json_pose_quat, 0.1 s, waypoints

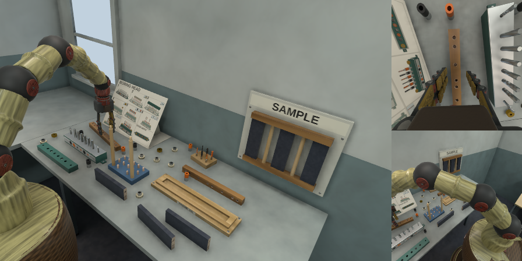R 729 272 74, 0 -1 -100, -93 35 0, 52. Base. Camera -219 -688 812, 80 35 -48, 44 -89 9
{"arm": {"position": [0.729, 0.272, 0.074], "rotation": [0.003, 0.568, -0.823, 0.002], "gripper": 0.052}, "base": [0.000, 0.000, 0.000]}

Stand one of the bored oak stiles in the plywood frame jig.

{"arm": {"position": [0.731, 0.268, 0.054], "rotation": [0.005, 0.569, -0.822, 0.003]}}
